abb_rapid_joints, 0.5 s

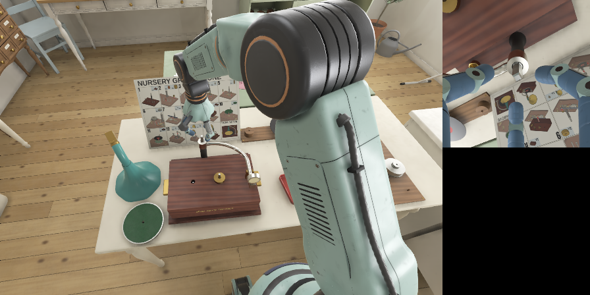R joints -22 33 87 -3 55 -5, 512 202 213, 0 -1 -100, 88 47 -1, 49, tips 0 -35 146, 27 16 146, -27 15 146. Torso joints 304. Base. Head -8 54. Camera 43 200 759, 58 -8 -81, -14 -99 0
MoveAbsJ [-21.7,33.1,87.0,-3.3,54.9,-4.6], vmax, fine, tool0;
g_MoveTo 49.0;
Set_thumb [0.0,-34.9,146.3];
Set_index [27.1,15.7,145.7];
Set_middle [-27.3,15.5,146.0];
Set_torso [304.0];
Set_base [0.0,0.0,0.0];
Set_head [-8.1,54.0];

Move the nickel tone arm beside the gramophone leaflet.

MoveAbsJ [-21.7,33.9,87.2,-3.2,53.9,-4.5], vmax, fine, tool0;
g_MoveTo 54.0;
Set_thumb [0.0,-35.2,146.4];
Set_index [30.3,17.9,146.8];
Set_middle [-30.6,17.7,147.0];
Set_base [0.0,-0.1,0.0];
Set_head [-8.3,54.0];
